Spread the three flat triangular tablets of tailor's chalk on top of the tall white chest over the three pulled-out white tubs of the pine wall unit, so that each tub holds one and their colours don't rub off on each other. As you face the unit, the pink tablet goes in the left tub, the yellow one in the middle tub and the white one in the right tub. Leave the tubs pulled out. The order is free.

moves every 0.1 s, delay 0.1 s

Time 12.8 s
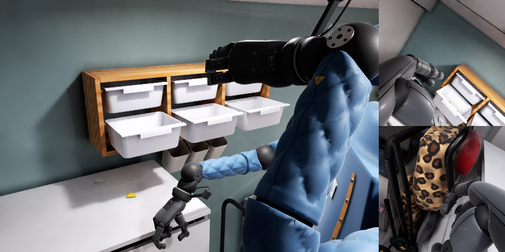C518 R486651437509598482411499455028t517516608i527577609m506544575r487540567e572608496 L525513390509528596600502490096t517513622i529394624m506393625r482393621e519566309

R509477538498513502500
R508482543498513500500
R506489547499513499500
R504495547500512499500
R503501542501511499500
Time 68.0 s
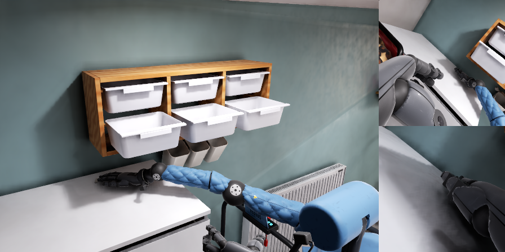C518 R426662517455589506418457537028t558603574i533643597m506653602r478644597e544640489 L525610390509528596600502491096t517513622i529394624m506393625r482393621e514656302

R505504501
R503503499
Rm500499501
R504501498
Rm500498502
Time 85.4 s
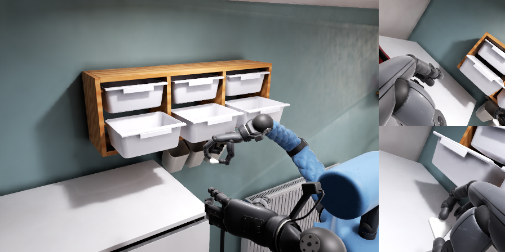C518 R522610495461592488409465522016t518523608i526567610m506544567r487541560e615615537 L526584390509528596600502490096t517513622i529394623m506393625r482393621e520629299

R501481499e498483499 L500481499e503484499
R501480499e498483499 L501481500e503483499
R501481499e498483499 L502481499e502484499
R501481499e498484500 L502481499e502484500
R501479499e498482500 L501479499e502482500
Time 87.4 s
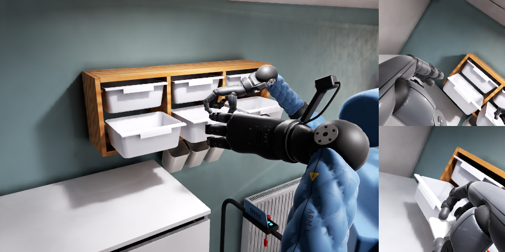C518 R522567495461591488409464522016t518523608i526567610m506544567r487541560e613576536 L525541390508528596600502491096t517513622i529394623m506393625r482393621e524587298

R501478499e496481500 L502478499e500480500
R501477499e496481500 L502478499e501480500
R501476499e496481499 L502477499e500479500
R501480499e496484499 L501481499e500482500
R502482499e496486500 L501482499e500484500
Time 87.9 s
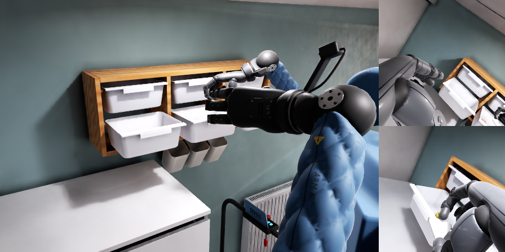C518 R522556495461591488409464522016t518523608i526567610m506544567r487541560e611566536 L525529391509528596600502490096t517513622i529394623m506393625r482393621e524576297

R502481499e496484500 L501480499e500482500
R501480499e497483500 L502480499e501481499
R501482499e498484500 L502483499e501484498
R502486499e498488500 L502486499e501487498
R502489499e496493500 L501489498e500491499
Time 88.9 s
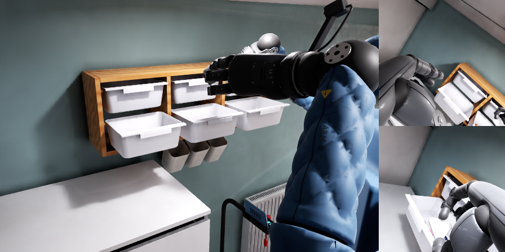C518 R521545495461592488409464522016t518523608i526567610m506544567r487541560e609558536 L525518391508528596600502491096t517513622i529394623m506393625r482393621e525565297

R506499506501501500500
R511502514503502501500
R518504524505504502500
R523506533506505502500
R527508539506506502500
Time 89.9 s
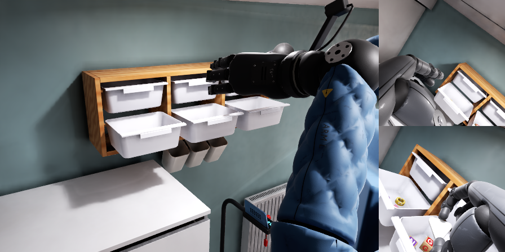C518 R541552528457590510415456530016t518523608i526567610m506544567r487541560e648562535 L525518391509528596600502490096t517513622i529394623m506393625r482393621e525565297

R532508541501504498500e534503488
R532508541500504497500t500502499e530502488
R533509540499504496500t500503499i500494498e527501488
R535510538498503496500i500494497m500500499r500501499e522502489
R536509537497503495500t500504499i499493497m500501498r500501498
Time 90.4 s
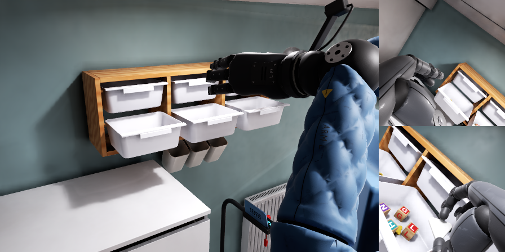C518 R559558552463592513415461536016t517523608i526567610m506544567r487541560e665563529 L525518391509528596600502490096t517513622i529394623m506393625r482393621e525565297

R537509536496503494500t500505498
R539510534496502494500i499492497m500501498r500501498
R541509533495502494500
R542509531494502493500i499492496
R543509529494502492500m500500499
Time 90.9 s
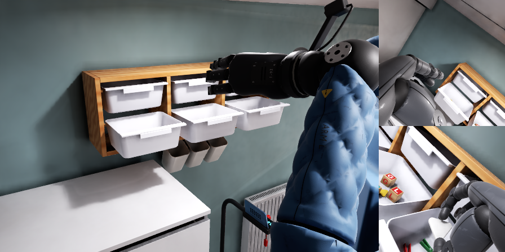C518 R580564572473596506414473543016t517523608i526567610m506545564r486543557e671563525 L525518391509528596600502490096t517513622i529394623m506393625r482393621e525565297

R544509527493502491500
R545509525493502491500e495498504
R542509523493501491500
R539508521493501491500
R534507518493501492500
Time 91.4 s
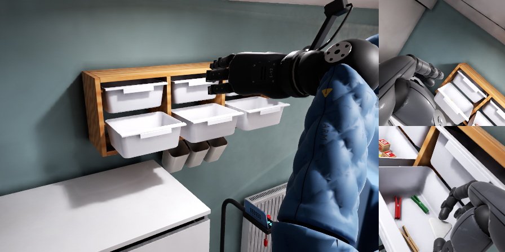C518 R604571587489599493412494547016t517523608i526567610m506545563r486543557e669562527 L525518391509528596600502491096t517513622i529394623m506393625r482393621e525565296

R527504516495501493500
R520503512496500495500
R515502508497500496500
R508500504t501504498i499494497
Rt501502499i499495498m500499501r500499501
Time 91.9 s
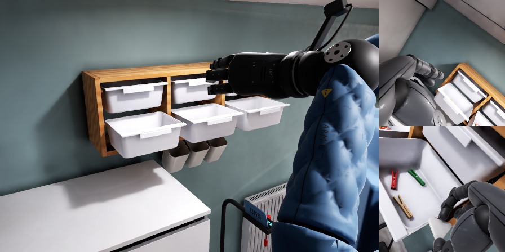C518 R616574594499599484412507548016t517523608i526567610m506545563r486543557e662559530 L525518391509528596600502491096t517513622i529394623m506393625r482393621e525565296

Rm500499502r500499502
Rm500499503
R501498498r500499502
hold
hold
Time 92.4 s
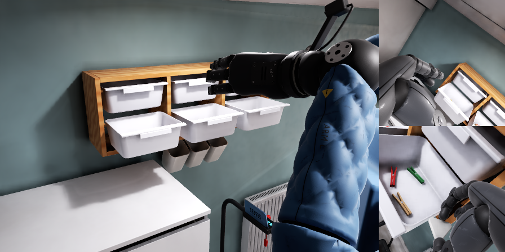C518 R616574595499599484412507548016t517523608i526567610m506544566r487541559e662559530 L525518391508528596600502491096t517513622i529394623m506393625r482393621e525565296

R501498497
hold
hold
hold
R498498495502497500500
R494497491505494501500
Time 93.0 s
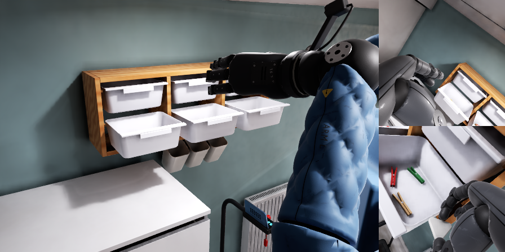C518 R616574594500599485412507546016t517523608i526567610m506544566r487541559e663560530 L525518391508528596600502491096t517513622i529394623m506393625r482393621e525565296

R490497487507491501500
R487497485509489501500
R484497486509487501500
R482497487509486501500
R479498489510486500500
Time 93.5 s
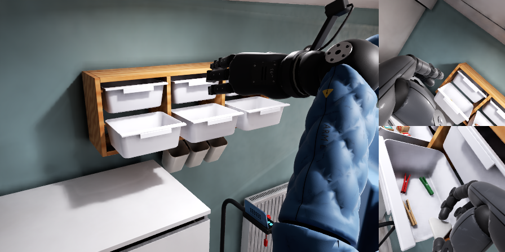C518 R609573588500600500404500529016t517523608i526567610m506544566r487541559e667561528 L525518391508528596600502491096t517513622i529394623m506393625r482393621e525565296

R478498490510485500500
R478500490510484500500
R478502491509484500500
R478506494508484500500
R478511496506485500500
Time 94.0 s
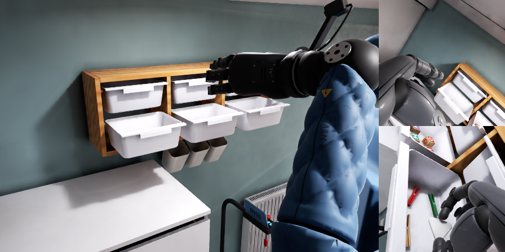C518 R595575585497598519400497497016t517523608i526567610m506544566r487541559e664562529 L525518391509528596600502490096t517513622i529394624m506393625r482393621e525565296

R477519499504485500500
R477526503502485500500
R479530507500486500500
R482530510499487500500m500500501
R486528510498490500500t501503499i500494497
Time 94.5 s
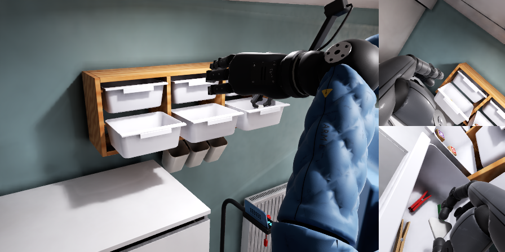C518 R582589588491598520405498469016t517523608i526567610m506544567r487541559e654564534 L525518391508528596600502491096t517513622i529394623m506393625r482393621e525565296

R491525508498493499500m500500499r500501499
R496523504t501504498i500493496m500501498r500501498
R500521500t500502499i499495498
R502515498m500500501r500499500
R502509497r500499501
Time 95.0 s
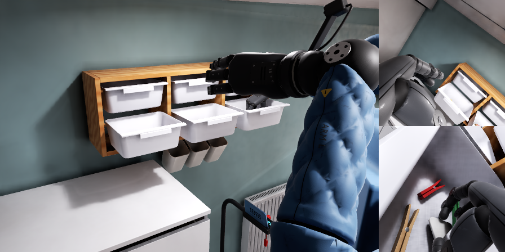C518 R579602591491598517407498463016t518523608i526567610m506545566r487542558e650564535 L525518391508528596600502491096t517513622i529394623m506393625r482393621e525565296

R501504498r500500502
hold
hold
hold
Ri500497498
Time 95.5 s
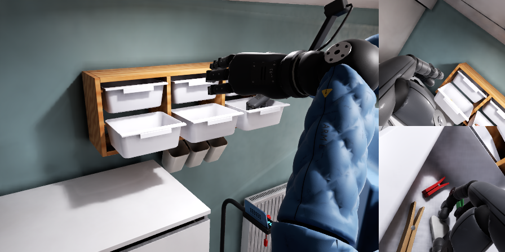C518 R579604591491598518407498463016t518523608i526567610m506544567r487542560e650564535 L525518391508528596600502491096t517513622i529394623m506393625r482393621e525565296

Rt500501500i500499500
Rt500499500i500501500
Rt500498500
Rt500497500i500503500
Rt500493500i501508500m500500504r500499503
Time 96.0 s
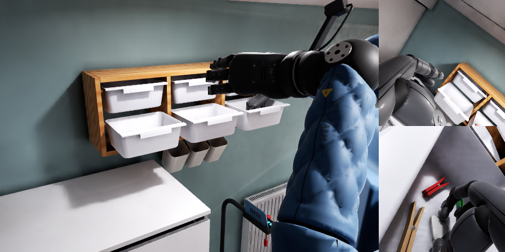C518 R579604591491598518407498464018t518521608i526568610m506544567r487542560e650564535 L525518391509528596600502491096t517513622i529394623m506393625r482393621e525565296

Rt500495500m500500505r500499505
Rt500498499m500500506r500499505
hold
Rm500500503r500499502
hold
R501499498r500500501
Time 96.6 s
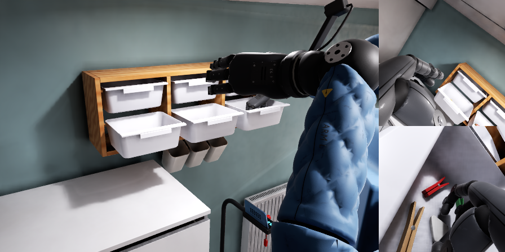C518 R579604591491598518407498464026t518517607i527576610m506544575r487540566e650564535 L525518391509528596600502491096t517513622i529394623m506393625r482393621e525565296

hold
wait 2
R501489498t500498500i500501499
R501480498
R502476497i500501500
R504475494500501501500
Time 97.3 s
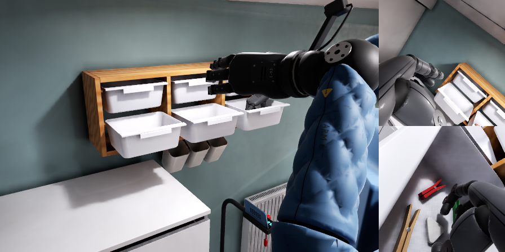C518 R579599590491598518407498464028t518516608i527576609m506544575r487540567e650564535 L525518391509528596600502490096t517513622i529394623m506393625r482393621e525565296

R507473491500503502500e508501497
R511472488500505502500e514502495
R514468484499507502500e517501493
R516463482498510503500
R517463482496512502500
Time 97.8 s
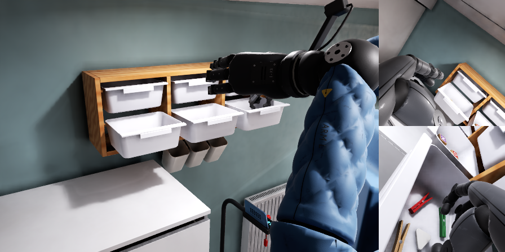C518 R584584585489598518404495473028t518516608i527577609m506544575r487540567e658564532 L525518391509528596600502490096t517513622i529394624m506393625r482393621e525565297

R516464484494513502500
R515467485491513502500
R515469485490514501500
R515471484489514500500
R516473483489514499500
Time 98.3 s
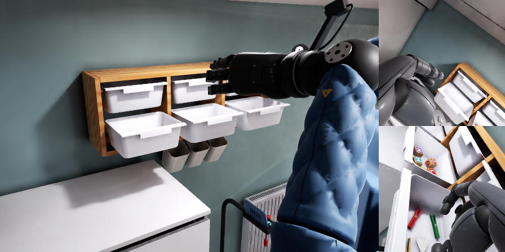C518 R592567577490599508401490496028t518516608i527577609m506544575r487540567e662563530 L525518391509528596600502490096t517513622i529394624m506393625r482393621e525565297

R517475482489513499500
R517476481489513499500e501498500
R517478482489512499500
R515480483490511499500
R513484486492509498500e506492495
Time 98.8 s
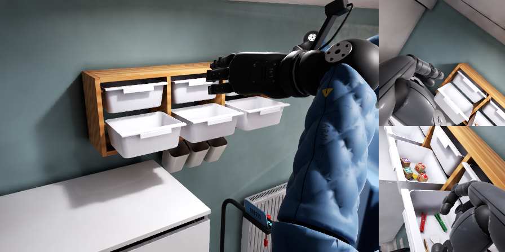C518 R601553567491599487403494525028t518516608i527577609m506544575r487540567e664561529 L525518391509528596600502490096t517513622i529394623m506393625r482393621e525565296

R510487488493507498500e509487493
R508489490495505499500e509489493
R506491492497504500500e507493495
R504495495498502500500
hold
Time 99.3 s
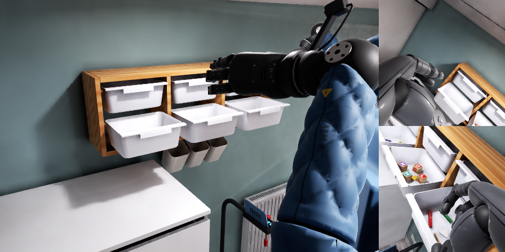C518 R605548562491597479407499536028t518516608i527577609m506544575r487540567e668556526 L525518391509528596600502490096t517513622i529394623m506393625r482393621e525565297

hold
hold
hold
hold
hold
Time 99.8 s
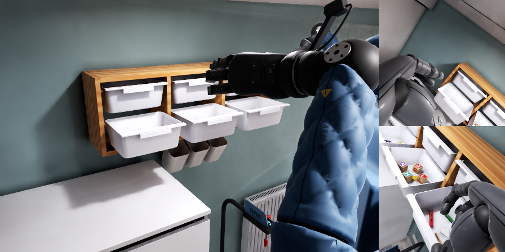C518 R605548562491597478407500536028t518516608i527577609m506544575r487540567e668556527 L525518391509528596600502490096t517513622i529394623m506393625r482393621e525565296

hold
hold
hold
hold
hold
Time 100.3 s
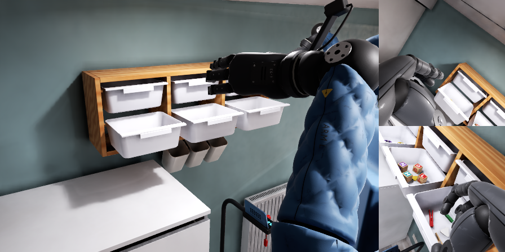C518 R605548562491597478407500536028t518516608i527577609m506544575r487540567e668556527 L525518391508528596600502491096t517513622i529394623m506393625r482393621e525565296

hold
hold
hold
hold
hold
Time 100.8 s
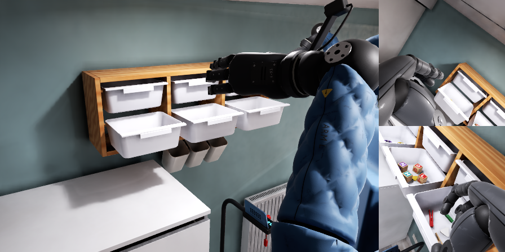C518 R605548562491597478407500536028t518516608i527577609m506544575r487540567e668556527 L525518391509528596600502491096t517513622i529394623m506393625r482393621e525565296

done
